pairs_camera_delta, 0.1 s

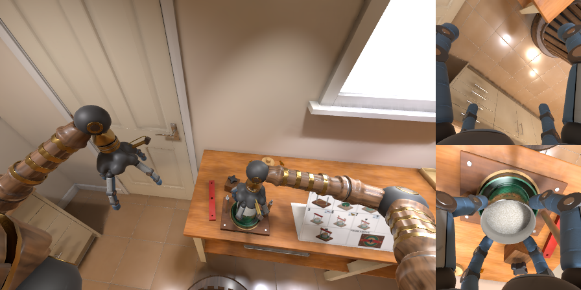R 141 293 799, 0 70 71, -80 -43 42, 96, tips 0 -58 179, 58 1 179, -1 57 180, -57 0 179. L -338 133 651, 0 71 71, 99 8 -8, 195, tips 0 110 179, 110 0 179, 0 -110 179, -110 0 179. Base. Camera 1749, 0 -71 -71

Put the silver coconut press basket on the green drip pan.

R: position x=-1 y=-24 z=-21 rotation rx=+0.9 ry=+1.1 rz=+1.0 grip=+12 thumb thumb_x=+0 thumb_y=-6 thumb_z=+0 index index_x=+6 index_y=+0 index_z=+0 middle middle_x=+0 middle_y=+7 middle_z=+0 ring ring_x=-7 ring_y=+0 ring_z=+0 | L: position x=+0 y=+0 z=+0 rotation rx=+0.1 ry=+0.0 rz=+0.0 | base forward=+0 left=+0 turn_left=+0.0
